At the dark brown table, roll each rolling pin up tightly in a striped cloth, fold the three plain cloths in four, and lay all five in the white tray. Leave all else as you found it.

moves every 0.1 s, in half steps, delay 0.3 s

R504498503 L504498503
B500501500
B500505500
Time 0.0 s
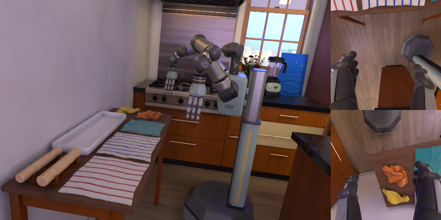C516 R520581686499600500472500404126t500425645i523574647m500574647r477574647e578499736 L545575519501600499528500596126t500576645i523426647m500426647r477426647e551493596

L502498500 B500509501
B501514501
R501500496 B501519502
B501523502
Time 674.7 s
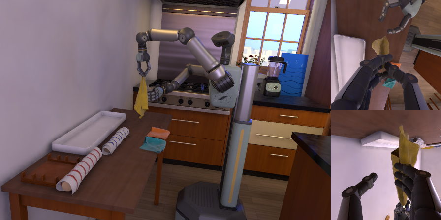C516 R475594679424521438563500422040t500471645i523528647m500528647r477528647e561548786 L470551652512599503599488499000t500505644i523506644m500491650r477502644e534485617

R501498480
R499498478
R499498478
R501498480
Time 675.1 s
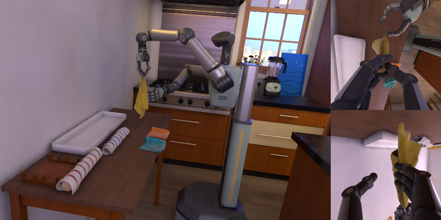C516 R475594676422521441560499420040t500471645i523528647m500528647r477528647e558549784 L470551652512599503599488499000t500505644i523506644m500491650r477502644e534485617

R504498482
R506498483
R506498483
R504498484
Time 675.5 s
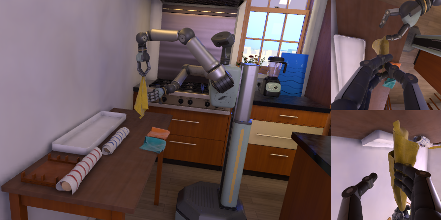C516 R474594672422521441560499420040t500471645i523528647m500528647r477528647e555549781 L469551652512599503599488499000t500505644i523506644m500491650r477502644e534485617

R504498484
R502500482
R500500482
R498500484
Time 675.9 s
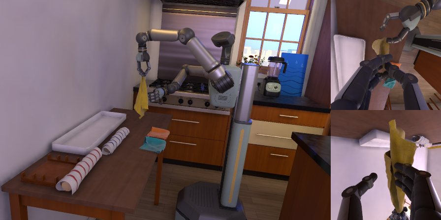C516 R475594669422521441560499420040t500471645i523528647m500528647r477528647e553550780 L470551652512599503599488499000t500505644i523506644m500491650r477502644e534485617

R500498484e482496485
R502498488
hold
hold
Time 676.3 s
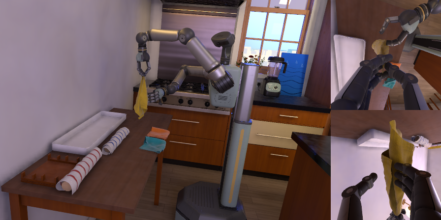C516 R474594665422521441560499420040t500471645i523528647m500528647r477528647e550550777 L470551652512599503599488499000t500505644i523506644m500491650r477502644e534485617

hold
hold
hold
hold
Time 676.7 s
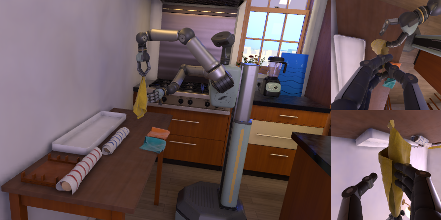C516 R474594665422521441560499420040t500471645i523528647m500528647r477528647e550550777 L470551652512599503599488499000t500505644i523506644m500491650r477502644e534485617

hold
hold
hold
hold
